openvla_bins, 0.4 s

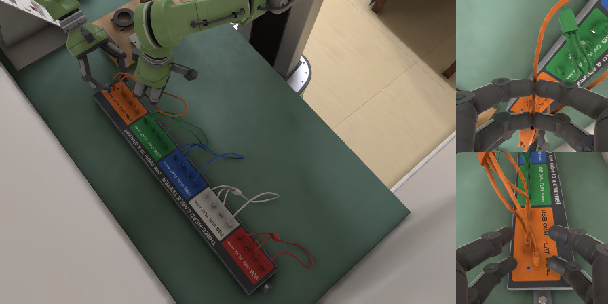R -285 -174 1019, 46 79 40, -77 58 -26, 33, tips 18 -25 146, 18 24 146, -18 24 147, -18 -25 147. L -176 -150 959, -21 31 93, -30 88 -36, 0, tips 18 9 132, 18 -5 132, -18 -6 132, -18 7 132. Base. Camera 980, 6 -36 -93

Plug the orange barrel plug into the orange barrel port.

128 134 124 128 128 128 66 128 128 128 128 128 128 128 128 128 128 128 128 128 128 128 128 128 128 0 128 127 127 128 129 127 128 130 127 128 126 127 128 128 128
